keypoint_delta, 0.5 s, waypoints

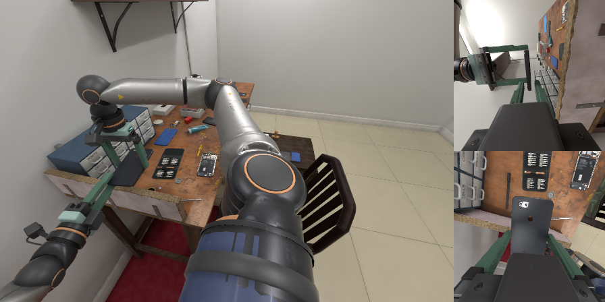R -295 382 386, -1 100 1, 100 1 -6, 78. L -333 390 323, 6 -1 100, 0 100 1, 22. Camera 591, 0 65 76, 100 0 0

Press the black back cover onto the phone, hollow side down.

R509501524509500499489500501 L498501466500499500500499500
